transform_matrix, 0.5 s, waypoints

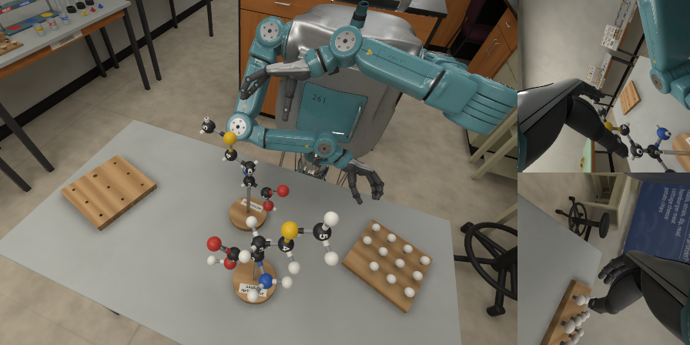R 308 198 89, 64 52 -57, -63 78 1, 43, tips 15 18 125, 24 76 126, 6 76 126. L 361 -151 372, 46 -24 -86, 6 97 -24, 96, tips 15 11 123, 24 -104 125, 6 -105 125. Base. Camera 899 14 779, -61 -19 -77, -36 93 5
right matrix: -0.445 -0.631 0.635 0.308 -0.355 0.776 0.522 0.198 -0.822 0.006 -0.569 0.089; gripper: 0.043; thumb: 0.015 0.018 0.125; index: 0.024 0.076 0.126; middle: 0.006 0.076 0.126
left matrix: -0.888 0.058 0.456 0.361 -0.060 0.969 -0.240 -0.151 -0.456 -0.241 -0.857 0.372; gripper: 0.096; thumb: 0.015 0.011 0.123; index: 0.024 -0.104 0.125; middle: 0.006 -0.105 0.125
base: 0.000 0.000 0.000

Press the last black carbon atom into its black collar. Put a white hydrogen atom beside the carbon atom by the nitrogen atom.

right matrix: -0.435 -0.630 0.643 0.332 -0.354 0.776 0.522 0.218 -0.828 -0.001 -0.561 0.072; gripper: 0.033; thumb: 0.015 0.022 0.125; index: 0.024 0.073 0.125; middle: 0.006 0.072 0.125
left matrix: -0.885 0.059 0.462 0.407 -0.048 0.975 -0.217 -0.199 -0.464 -0.214 -0.860 0.376; thumb: 0.015 0.012 0.123; index: 0.024 -0.106 0.124; middle: 0.006 -0.106 0.125
